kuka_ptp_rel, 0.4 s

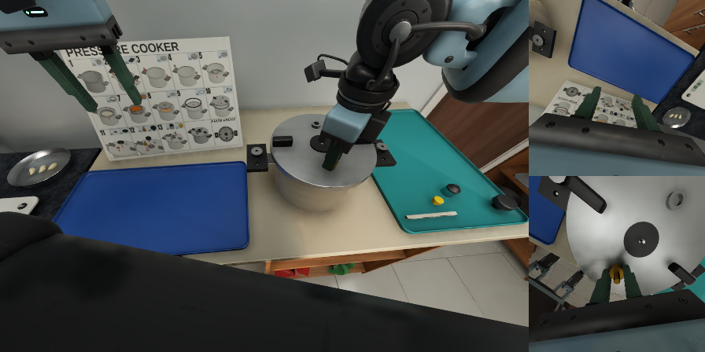R joints 138 26 -96 108 -69 88 17, 430 -77 166, 0 0 -100, 89 -46 0, 22. L joints 143 59 -83 112 116 -112 -94, 397 297 271, 0 0 -100, -46 89 0, 56. Torso joints 422. Base. Camera 178 13 422, 59 11 -80, 18 -98 0

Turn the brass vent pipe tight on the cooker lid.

R: PTP_REL {A1 4.18, A2 -0.41, A3 -5.39, A4 0.10, A5 2.94, A6 -4.33, A7 46.95}
R: GRIP(0.1)
L: PTP_REL {A1 -0.21, A2 -0.02, A3 -0.14, A4 0.05, A5 -0.13, A6 0.17, A7 -0.02}
SET_torso({t1 1.1})
